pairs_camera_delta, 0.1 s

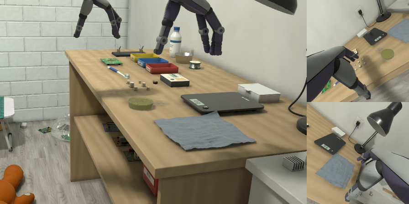R 71 -120 843, -6 95 31, 94 -6 35, 106, tips 16 -12 136, 28 115 137, 5 116 138, -18 116 134. L -176 -215 1191, -6 95 31, -94 6 -35, 106, tips 17 12 136, 28 -115 137, 6 -116 138, -18 -116 134. Camera 368, 6 -95 -31

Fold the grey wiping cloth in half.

L: index index_x=+0 index_y=+1 index_z=+0 ring ring_x=+0 ring_y=+1 ring_z=+0
